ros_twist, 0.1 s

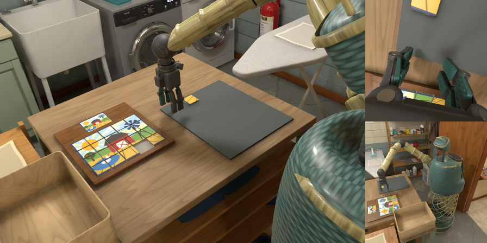R 794 -102 66, 0 0 -100, -100 5 0, 62. Base. Camera -112 534 794, 64 -48 -59, -65 -76 -8

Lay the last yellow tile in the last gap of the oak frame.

twist: {linear: {x: 0.054, y: -0.222, z: -0.022}, angular: {x: 0.02, y: 0.00, z: -0.04}}
gripper: {position: 0.062}
cmd_vel: {linear: {x: 0.000, y: 0.000}, angular: {z: 0.00}}
